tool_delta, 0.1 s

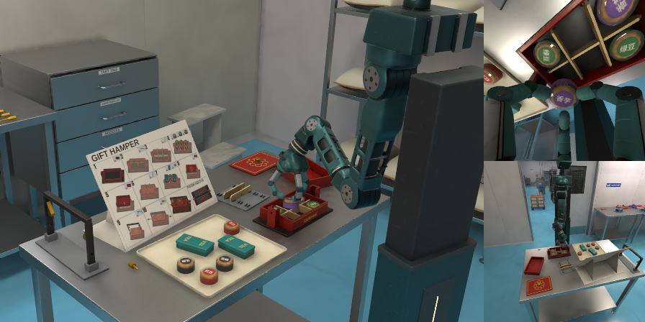R 188 843 1656, 1 98 -22, 96 -7 -26, 43, tips 0 -31 137, 25 15 136, -26 15 136. Base. Camera 936, 2 40 92, 100 -4 0

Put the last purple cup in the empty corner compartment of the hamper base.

R505499525500500500484t500504498i497496498m503495498
